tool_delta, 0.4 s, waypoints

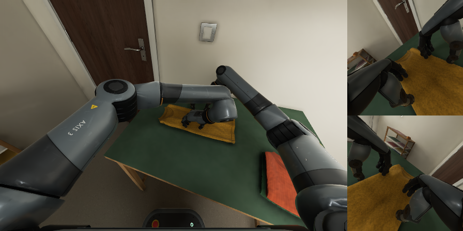R 154 466 512, -6 99 -13, -99 -4 13, 49, tips 17 14 123, 27 80 124, 6 79 124, -16 80 121. L 109 470 392, 4 99 13, 85 4 -53, 49, tips 17 -14 124, 26 -79 125, 6 -80 124, -16 -80 121. Base. Head 0 46. Camera 525, 0 72 70, 100 0 0

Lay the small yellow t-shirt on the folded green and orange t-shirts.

R491497536500500500501t500499500i500500500m500501500r500499500 L500499535t500501500i500500500m500500501r500500500 B500500500 E499500
